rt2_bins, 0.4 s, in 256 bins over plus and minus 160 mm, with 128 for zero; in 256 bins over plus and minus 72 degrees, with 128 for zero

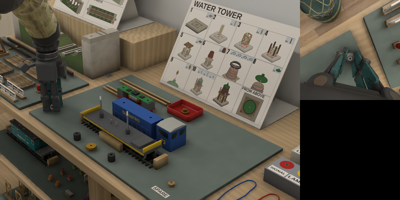R 553 354 29, 0 0 -100, 38 92 0, 22. Camera 393 -1005 734, 29 84 -46, 94 -33 -1

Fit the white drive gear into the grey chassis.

0 130 124 142 128 128 122 216
